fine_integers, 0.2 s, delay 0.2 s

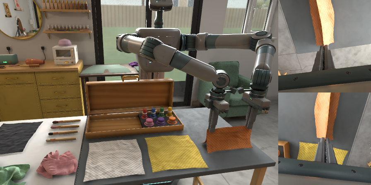R 656 138 110, 0 0 -100, 100 1 0, 2. L 652 346 108, 0 0 -100, -100 -1 0, 2. Base. Camera 1376 -341 600, -92 15 -36, 16 99 1
65635,13811,10953,-22114,-22307,-10,231,65210,34621,10827,-22330,22087,-32,237,0,0,0

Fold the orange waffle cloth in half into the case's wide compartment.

65510,13760,12667,-22102,-22314,19,3,65169,34635,12567,-22336,22077,-15,0,6,2,2
